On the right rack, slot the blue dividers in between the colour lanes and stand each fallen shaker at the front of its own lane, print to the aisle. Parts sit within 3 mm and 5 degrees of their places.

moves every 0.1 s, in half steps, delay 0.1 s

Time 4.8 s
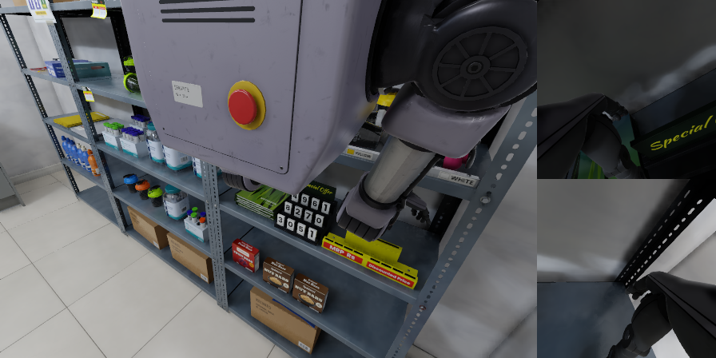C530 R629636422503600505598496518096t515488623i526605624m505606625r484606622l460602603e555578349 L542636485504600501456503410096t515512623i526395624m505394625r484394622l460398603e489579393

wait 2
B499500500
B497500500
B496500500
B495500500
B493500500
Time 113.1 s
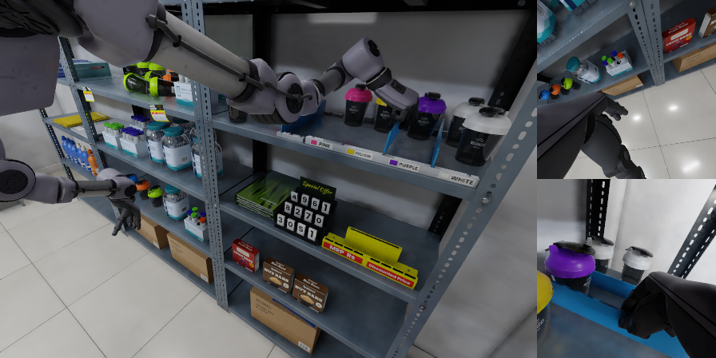C530 R600551423527593525582491443000t514542624i521554626m505554625r488543556l472540551e507526372 L369668432480587454483451414096t515512623i526395624m505394625r484394622l460398603e357572367

R502508504496500504500
R502508504496500504500t507532483i498478489
R504508506496500502500
R504508506496500502500
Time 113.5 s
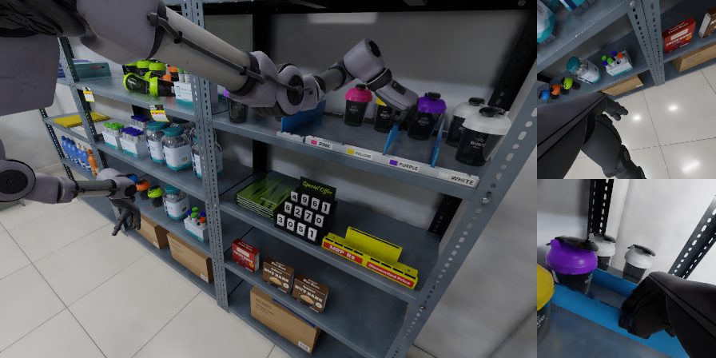C530 R601552424525594522582492443000t514542624i521554626m505554625r488543556l472540551e508522374 L369668432480587454483451414096t515512623i526395624m505394625r484394622l460398603e357572367

R502508504498500500500
R500508500502500498500
R498510498504500498500
R500510496504500498500
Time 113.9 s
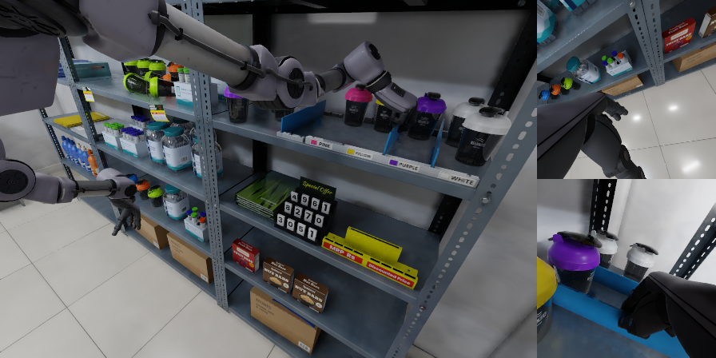C530 R601554425525595521582491443000t515541624i521554626m505554625r488543556l472540551e508521375 L369668432480587454483451414096t515512623i526395624m505394625r484394622l460398603e357572367

R500510496506500496500
R498510498506500496500
R498510498504500498500
R500506498504500498500
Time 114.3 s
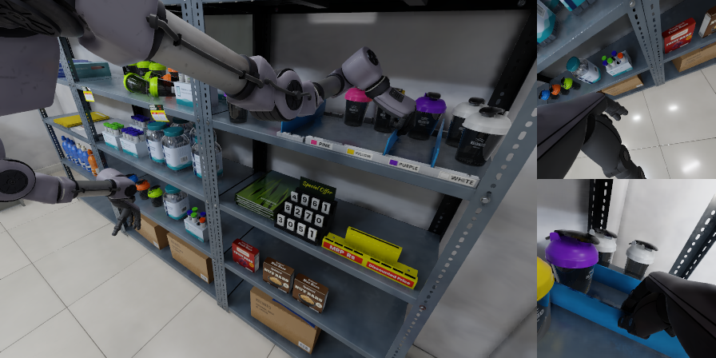C530 R601557424527593524582491443000t515541624i521554626m505554625r488543556l472540551e507525373 L369668432480587454483451414096t515512623i526395624m505394625r484394622l460398603e357572367

R500504498
hold
hold
Rt504522491i499485494m500489495
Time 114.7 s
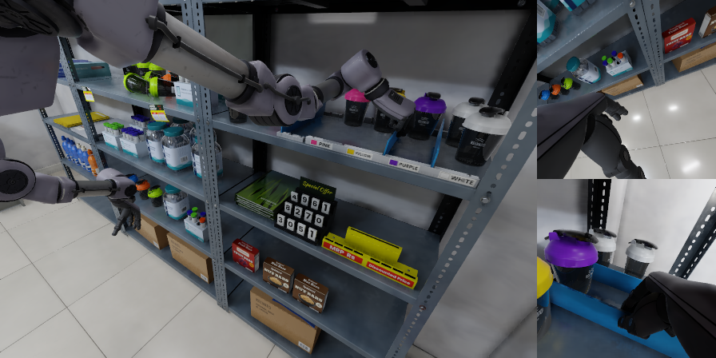C530 R601557424528592526582491443000t515541624i521554626m505554625r488543556l472540551e507527372 L369668433480587454483451414096t515512623i526395624m505394625r484394622l460398603e357572367

R498500500t501505498i500496499m500497499
R498498500t500499500i500501500m500501500
R498498500
R498494498t500500499i500501500
R498486498i500501500m500501500
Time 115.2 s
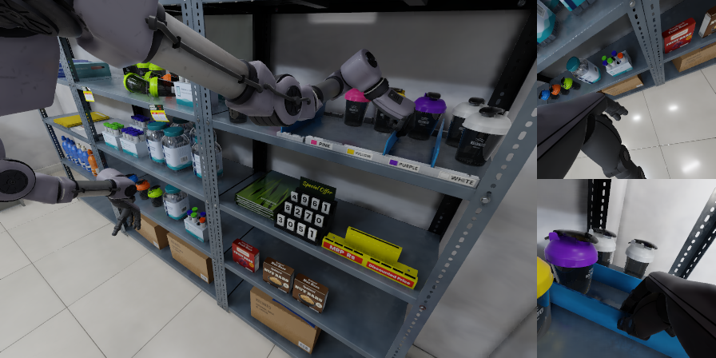C530 R601557424528593526582491443002t515539625i521556626m505556626r488543556l472540551e507527372 L369668432480587454483451414096t515512623i526395624m505394625r484394622l460398603e357572367

R494470496t500497499i500504499m500504499
R486454497498500498500t500493500i501506499m500507499r500498504l500499503
R469452510496500496500i500505500m500506500r500499505l500498505
R450456527494502496500t500496500i500502500m500502500r500499505l501498506
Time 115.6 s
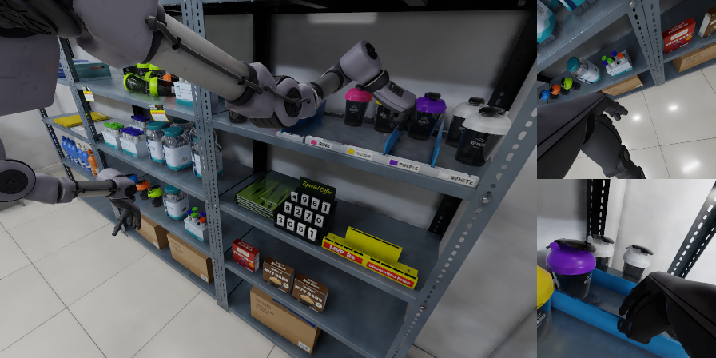C530 R599551423528592525582491443008t515536624i522559625m505559625r488543556l472539552e507528371 L369668432480587454483451414096t515512623i526395624m505394625r484394622l460398603e357572367

R427462546496504500500t500499500r500499506l500499505
R409470559498504502500m500499500
R398478568498504502500r500499504l500500502
R396486568500504502500
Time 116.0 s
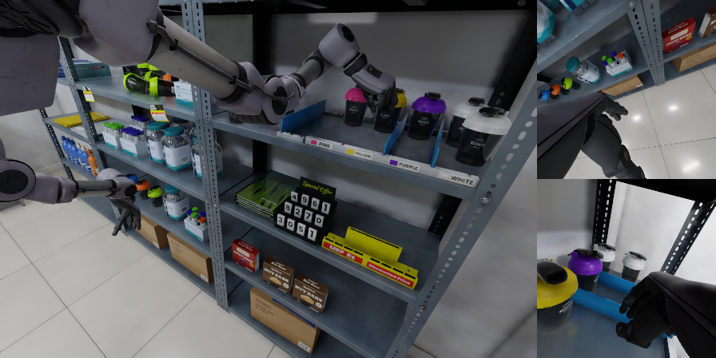C530 R584542433530593522580488442014t515532624i522561625m505561625r489541564l473538558e498528378 L369668432480587454483451414096t515512623i526395624m505394625r484394622l460398603e357572367

R394490570502502504500
R392494570502500506500
R394496568504498506500
R398500566504496506500
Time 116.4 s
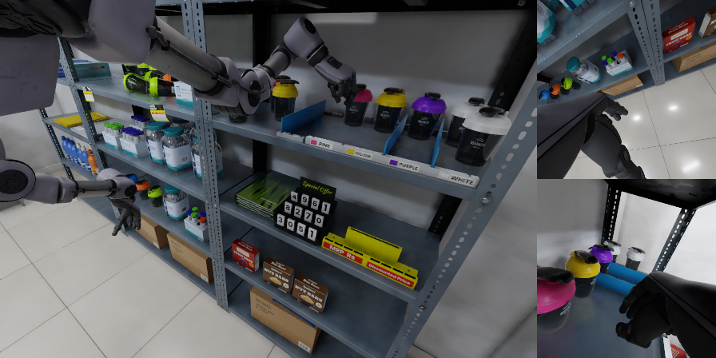C530 R560540448528593523580491440014t515532624i522561625m505561625r489540566l473537559e484526388 L369668432480587454483451414096t515512623i526395624m505394625r484394622l460398603e357572367

R402506564504496508500
R413510559506496508500
R442520543504496508500
R468526530502496506500
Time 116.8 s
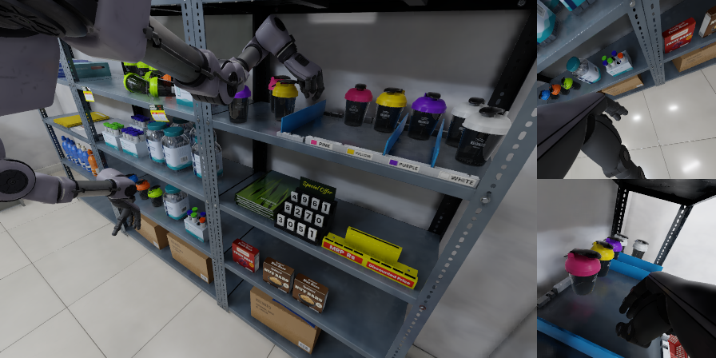C530 R539541462523594527581497442014t515532624i522561625m505561625r489540566l473537559e472522394 L369668433480587454483451414096t515512623i526395624m505394625r484394622l460398603e357572367

R489526517
R500524506
R506516502
R504508500
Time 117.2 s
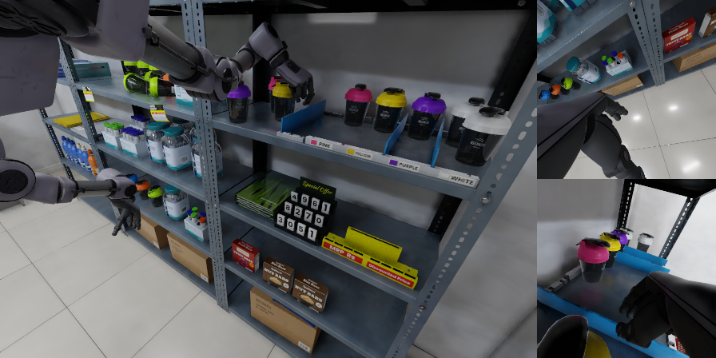C530 R534546467520594528582499443014t515532624i522561625m505561625r489540566l473537559e470521396 L369668432480587454483451414096t515512623i526395624m505394625r484394622l460398603e357572367

R500504500
hold
hold
hold
